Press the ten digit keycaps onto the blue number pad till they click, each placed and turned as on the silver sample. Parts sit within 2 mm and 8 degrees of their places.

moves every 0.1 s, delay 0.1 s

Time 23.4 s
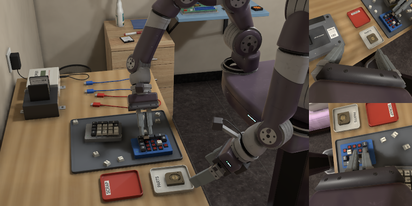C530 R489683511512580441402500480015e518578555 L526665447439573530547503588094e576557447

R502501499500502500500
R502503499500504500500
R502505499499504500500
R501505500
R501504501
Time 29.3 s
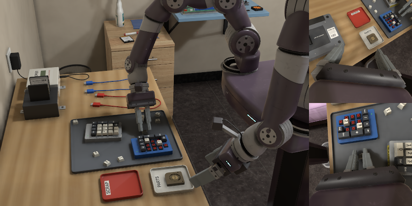C530 R488693531515580442403500475014e511585566 L526665447439573530547503588094e576557447

hold
R501490498500500501496
R502480494
R504472481500501500500
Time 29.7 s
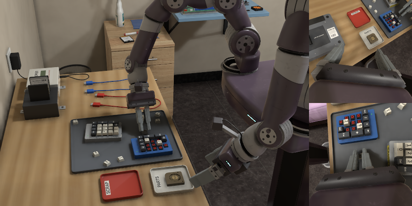C530 R488691531514580442403500475014e513582565 L526665447439573530547503588094e576557447

R506469466499501500500
R507477453499501500500 L501499500
R507488447499502500500
R507500453
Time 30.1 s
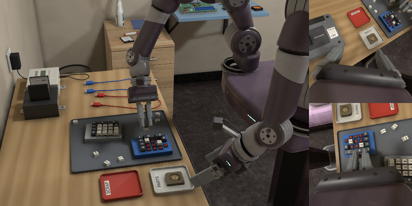C530 R490680512513581442403500477014e519575555 L526665447439573530547503588094e576557447

R505508464498502500500
R503509478
R502507489
R502504497500500500500
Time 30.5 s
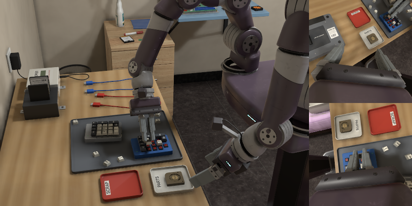C530 R492684501512580441402499479014e519578549 L526665447439573530547503588094e576557447

hold
hold
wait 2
R500501502500504500500
R500502502500506500500
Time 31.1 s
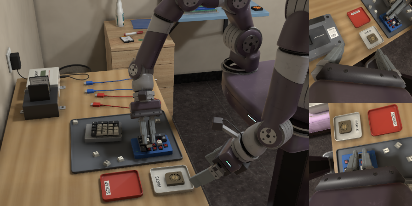C530 R492684501511580441402500481014e519579548 L526665447439573530547503588094e576557447

R501503502500504500500
R501503501
R501503501
hold
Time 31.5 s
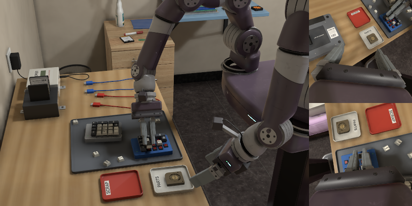C530 R492686502509580441401500485014e519579548 L526665447439573530547503588094e576557447

hold
R500500501500501500510
R500500500500501500505
hold
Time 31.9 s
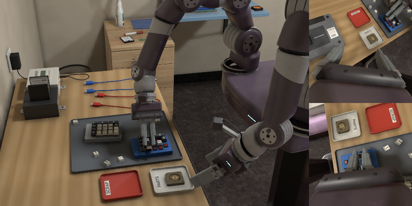C530 R492686502509580441401500486021e519580548 L526665447439573530547503588094e576557447

hold
R501498501
R501497499
R501495498
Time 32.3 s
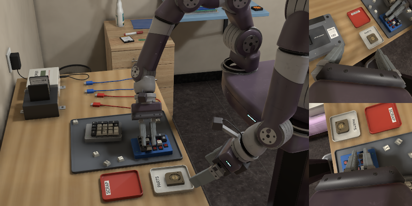C530 R492686501509580441401500486019e519579548 L526665447439573530547503588094e576557447

hold
R501498500
hold
hold
R501499501500500500481
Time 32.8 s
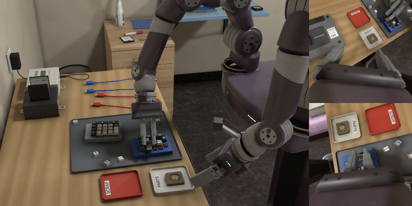C530 R492685501509580441401500486019e520579548 L526665447439573530547503588094e576557447

hold
hold
hold
R501500500
R501502500
